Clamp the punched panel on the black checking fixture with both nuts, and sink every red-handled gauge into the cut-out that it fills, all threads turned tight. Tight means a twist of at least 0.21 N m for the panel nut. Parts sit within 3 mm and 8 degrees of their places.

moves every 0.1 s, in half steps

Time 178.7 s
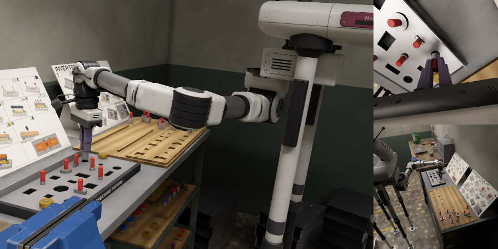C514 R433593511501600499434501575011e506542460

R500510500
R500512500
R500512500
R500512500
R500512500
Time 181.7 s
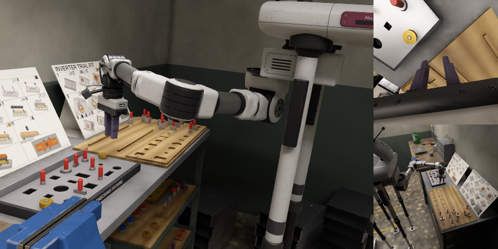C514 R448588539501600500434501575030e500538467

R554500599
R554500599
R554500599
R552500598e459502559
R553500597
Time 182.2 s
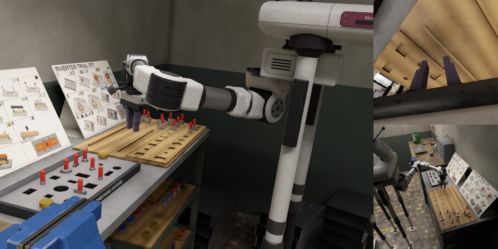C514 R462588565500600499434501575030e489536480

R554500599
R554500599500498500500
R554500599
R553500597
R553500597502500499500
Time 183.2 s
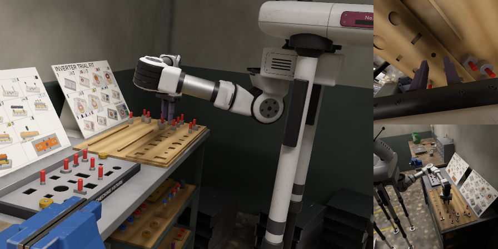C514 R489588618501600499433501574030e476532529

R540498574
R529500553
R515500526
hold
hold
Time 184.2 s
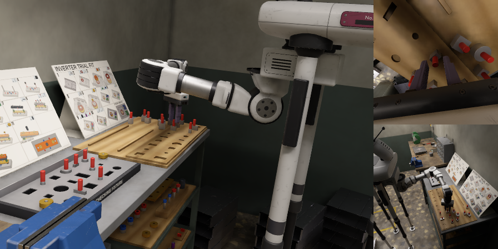C514 R495595630500600501433499574030e477535541

R500522500
R500508500
hold
R500500500500500500470
hold
hold
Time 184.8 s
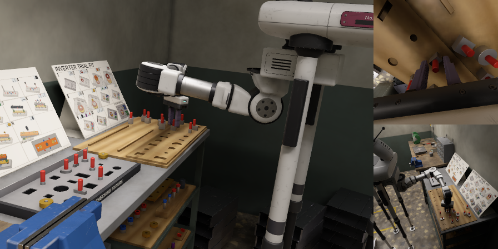C514 R495598630500600501433499574030e476536542

hold
hold
hold
hold
hold
R500470500
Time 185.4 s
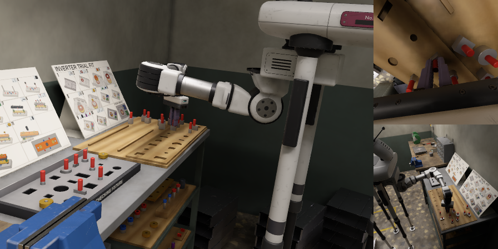C514 R495598630500600501433499574011e476536542

R499438496
R491420478e502468478
R482426455
R471454427
R463482407
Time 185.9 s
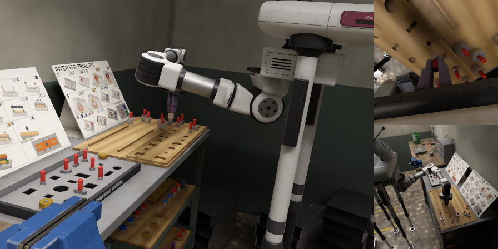C514 R491582619500600501433499574011e477530532

R459498396
R459500396
R459500396
R459500396
R459500396
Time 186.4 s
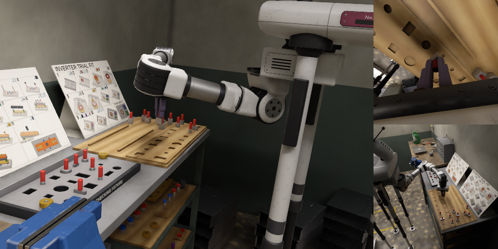C514 R480582591500600501433499574011e480531503

R459500396
R459500396
R460500398498500501500
R458500398
R457500397
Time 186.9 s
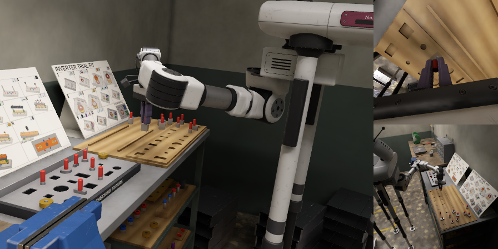C514 R470582563500600501433499574011e491535478

R459500396497500499500
R459500396
R460500398
R460500398e557486447
R460500398e558480451
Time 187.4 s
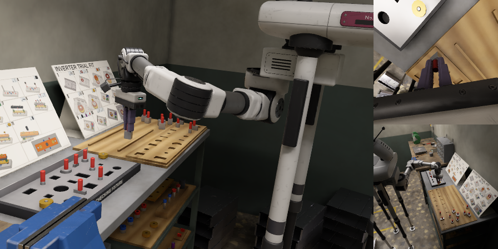C514 R459582536501600500433500574011e505536461

R457498397e549490461
R457498397
R459500396
R459500396
R459500396
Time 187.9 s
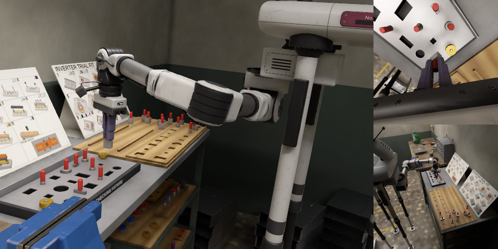C514 R448582508501600500433500574011e517536453

R457500397498500501500
R458500398
R459498396
R460502398
R463516405
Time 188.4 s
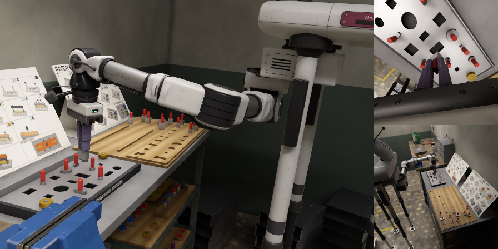C514 R438583480501600500433501574011e521537450

R467532421
R480544454
R492546484
R500530500
hold
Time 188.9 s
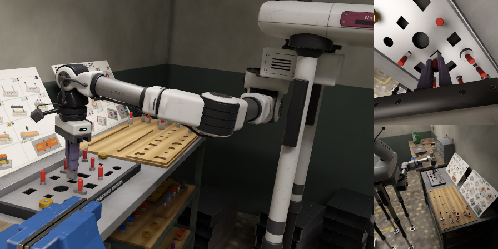C514 R435592472501600499433501574011e521542449

hold
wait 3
R501500502500502500500
R501502502500504500500
R501508502
R500510500
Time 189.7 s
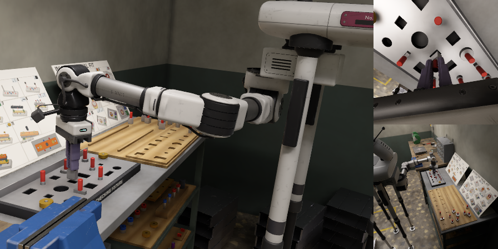C514 R435593472501600500434501575011e521542449

R502510499
R502510499
R500512500
R500512500
R500512500
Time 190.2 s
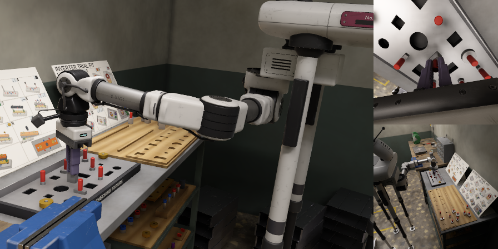C514 R435596472501600499434501575011e521544449

R500512500
R500512500
R500510500
R500510500
R500508500
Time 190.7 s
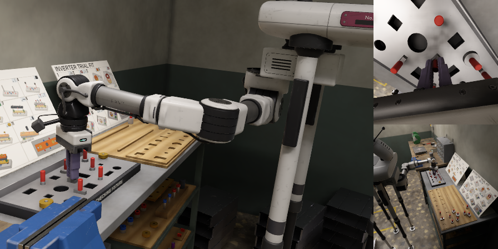C514 R435599472501600500434501575011e521545449

hold
hold
R500500500
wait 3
R500500500500500500515
hold
hold
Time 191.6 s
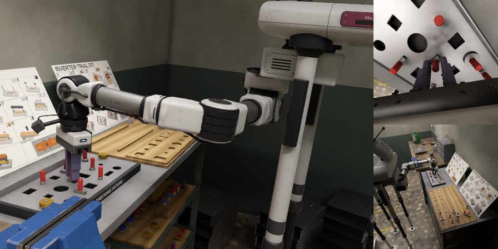C514 R435599472501600500434501575026e521545449

hold
hold
hold
R500472500
R505444507
R522446539
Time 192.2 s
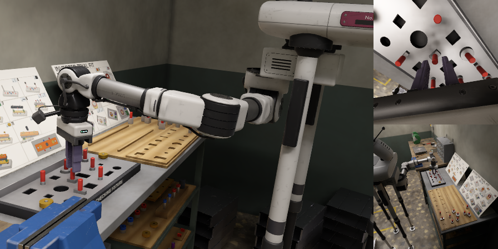C514 R436591473501600500434501575026e521542449

R539468573
R548486595
R552496600499500498504
R554500599
R554500599
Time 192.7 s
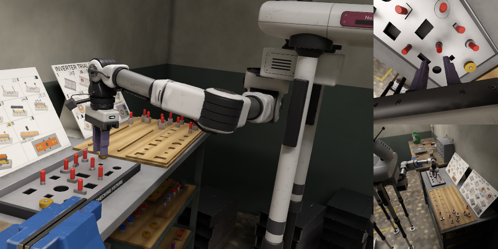C514 R448589498501600499434502575030e522539449

R553500602
R553500602
R552500600
R552500600502498499500e467502520
R554502599
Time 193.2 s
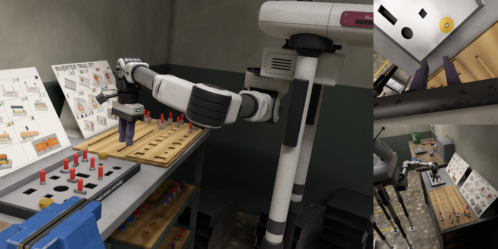C514 R462588525501600499434501575030e516538453

R554502599
R552500600
R552500600
R552500600
R554500599
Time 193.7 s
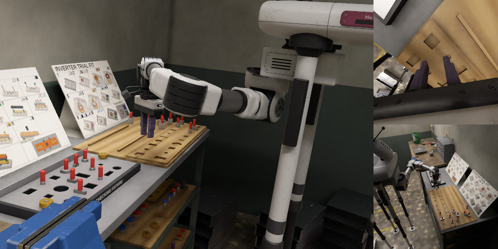C514 R476589552501600499434501575030e502535464

R554500599
R552500600
R552500598
R553500597502500499500
R554500599
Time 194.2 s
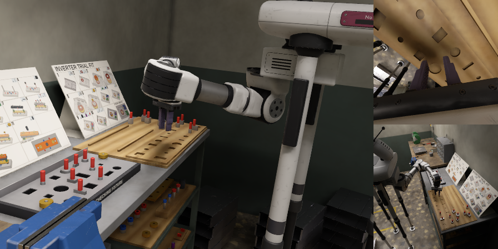C514 R490589578501600499433501575030e487531486

R552500600
R552500600
R552500600503498501500
R552500600
R552500598e486500617
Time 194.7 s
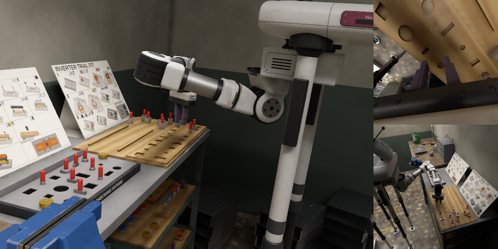C514 R503589605500600500433500574030e478527515

R552498598
R549500592
R540500574
R529500553
R515498528
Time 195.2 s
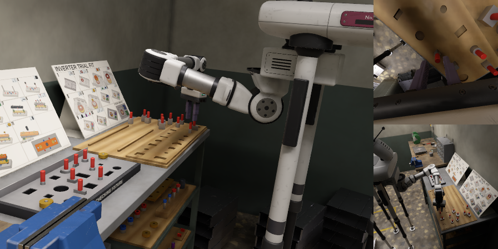C514 R514589624500600500433500574030e478527541

hold
hold
hold
R497522499
R496544500
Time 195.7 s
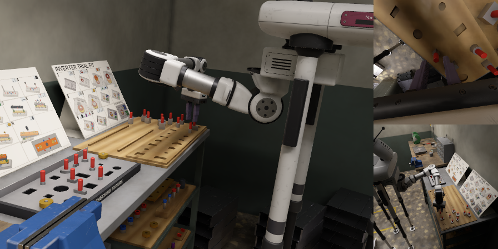C514 R514590625500600500433500574030e478528542

R496550501
R498538501
R500522500
hold
hold
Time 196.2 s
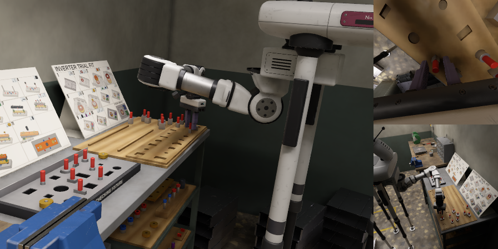C514 R513598625500600500433500574030e477532542

R500498500499500498470
hold
R500500500
hold
hold
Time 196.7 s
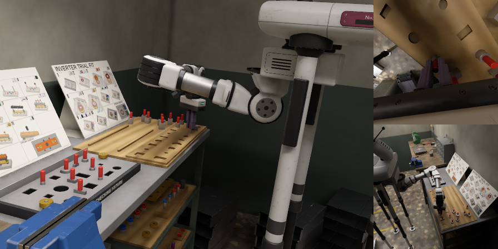C514 R513598625501600500433501574011e477532542

hold
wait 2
R500468500
R499436496
R487422479
R474430456
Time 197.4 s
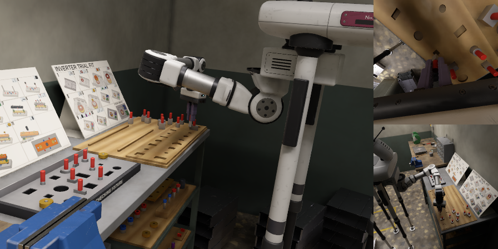C514 R512588623500600500433500574011e478527540

R459456430500500500500
R448482411
R442498402
R442500402
R444500402
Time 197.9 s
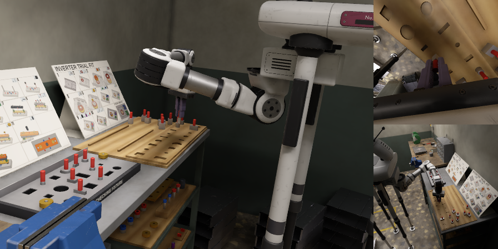C514 R499582600501600501433500574011e479526512

R444500402
R442502402
R442500402498502501500
R442500402
R442500402
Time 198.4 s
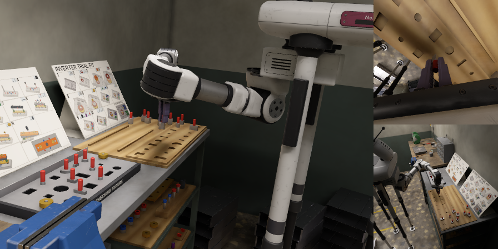C514 R484582574501600500434500575011e488530484

R442500402
R442500402
R442500402
R442500402
R442500402
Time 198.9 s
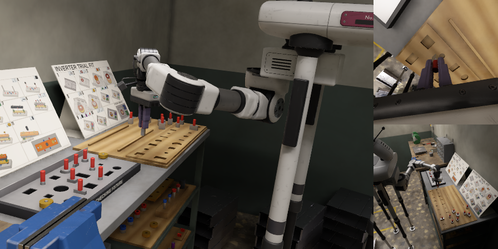C514 R469582548501600500434500575011e502535465

R442500402
R442500402498502501500
R443500404e543484468
R442500402e541476473
R445502404
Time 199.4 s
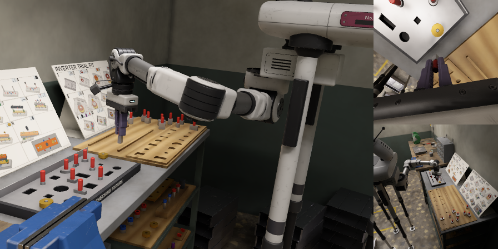C514 R454582522501600500434501575011e513535455

R448518413
R455536425
R472546457
R490546485
R500530500
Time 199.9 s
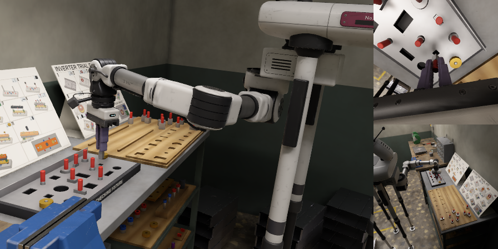C514 R445591506501600500434501576011e516540452

hold
hold
hold
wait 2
R498500501499502498500
hold
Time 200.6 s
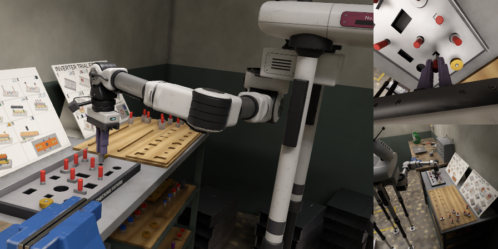C514 R446592506501600499435501576011e516540452

R498504501500502500500
R500508500
R500512500
R500512500
R500512500
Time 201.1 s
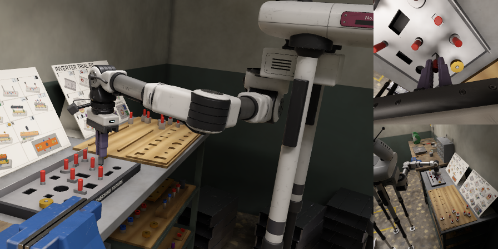C514 R445595507501600499435501576011e516541452

R500512500
R500512500
R501510502
R503510501
R503512501
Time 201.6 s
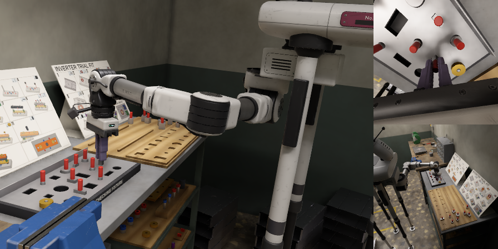C514 R445598507501600499435501576011e516543452

R500508500
hold
hold
R501500502500500500515
hold
hold
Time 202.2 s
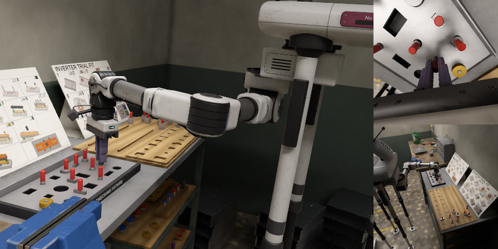C514 R446599507501600499435501576015e516543452

hold
hold
hold
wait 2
R500470500
R503442507
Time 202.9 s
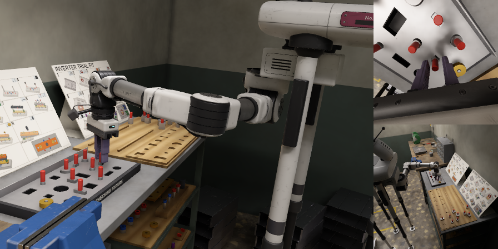C514 R446598507501600499435501576026e516542452

R513444544
R524468583
R530488604
R534496607502498499504
R534500607
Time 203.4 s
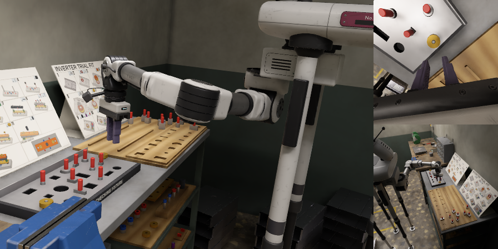C514 R450588524501600499435501576026e508537459

R532500608
R532500608
R532500608
R532500608
R532500608500498500500
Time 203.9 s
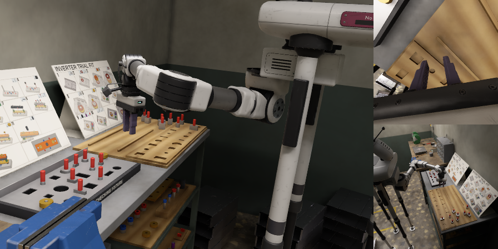C514 R459588556501600500435501576030e494534473

R532500608e448500576
R532500608e451498584
R532500608e457496586
R532498608
R532498608502498499500
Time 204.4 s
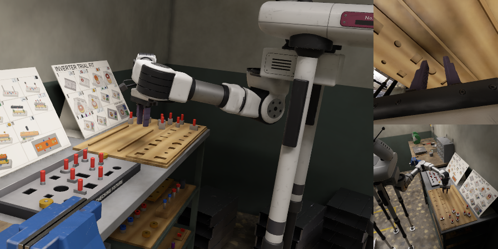C514 R468588584501600499434501575030e482533496

R532500608
R532500608
R532500608
R532498608
R532498608503500501500
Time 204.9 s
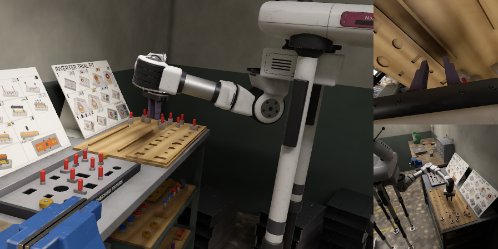C514 R476588613501600499433501574030e476531524

R532500608503498501500
R532500602
R526500582
R516500558
R507500529
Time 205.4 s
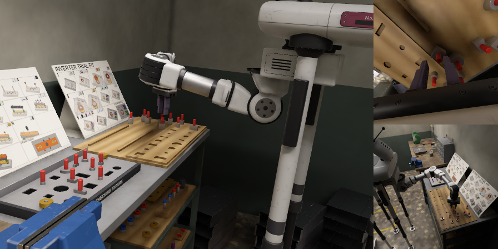C514 R482588637501600500432500574030e478531547

hold
hold
hold
hold
R499524498
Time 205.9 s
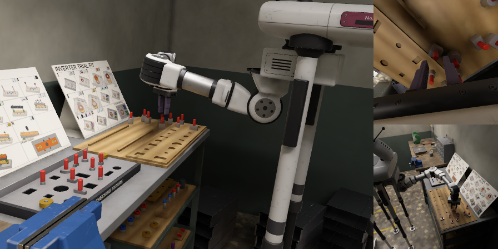C514 R483588638500600500433500574030e478531548

R497546499498500501500
R497552499
R501540502
R500522500
hold
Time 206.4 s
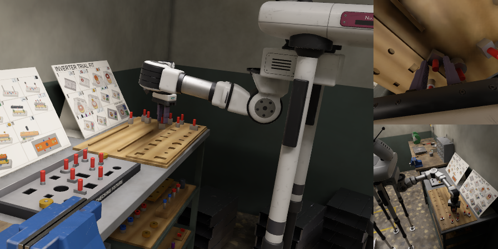C514 R482598638500600499433501574030e478536548

hold
R502500499501500502470
hold
R500500500
hold
